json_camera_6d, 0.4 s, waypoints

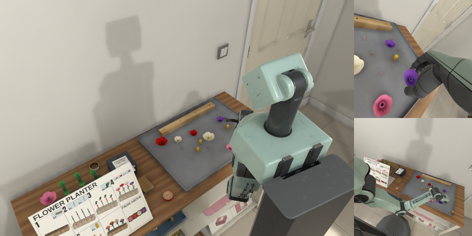R 360 84 1607, 1 74 67, 36 -63 69, 51, tips 20 20 149, 31 90 150, 8 90 150, -13 49 76. Base. Camera 1215, -1 -74 -67
{"arm": {"position": [0.360, 0.084, 1.607], "rotation": [-0.933, -0.237, 0.269, 0.359, -0.631, 0.688], "gripper": 0.051, "thumb": [0.020, 0.020, 0.149], "index": [0.031, 0.090, 0.150], "middle": [0.008, 0.090, 0.150], "ring": [-0.013, 0.049, 0.076]}, "base": [0.000, 0.000, 0.000]}

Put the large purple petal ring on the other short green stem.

{"arm": {"position": [0.263, 0.098, 1.563], "rotation": [-0.955, -0.195, 0.225, 0.298, -0.644, 0.705], "gripper": 0.052, "thumb": [0.020, 0.020, 0.148], "index": [0.031, 0.089, 0.150], "middle": [0.008, 0.091, 0.150], "ring": [-0.013, 0.049, 0.078]}, "base": [0.000, 0.000, -0.001]}
